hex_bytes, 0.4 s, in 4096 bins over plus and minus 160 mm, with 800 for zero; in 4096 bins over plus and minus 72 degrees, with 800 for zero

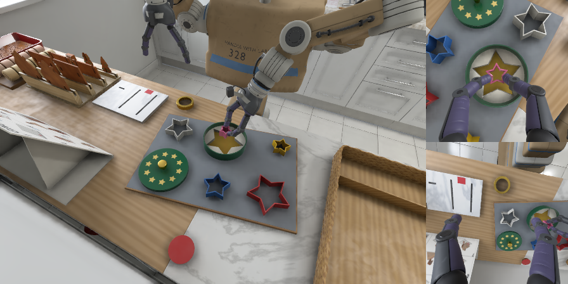R -146 328 631, 0 100 0, 95 0 -31, 126, tips 0 -74 146, 0 74 147. L 57 485 461, -46 88 -13, -28 0 96, 18, tips 0 18 146, 0 -17 146. Base. Camera 1427, 1 77 64, 100 -1 0

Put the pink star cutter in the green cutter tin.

80080080080080080000080080080080080080078C7F08E18007EA7F2F87800800800800800800800800800
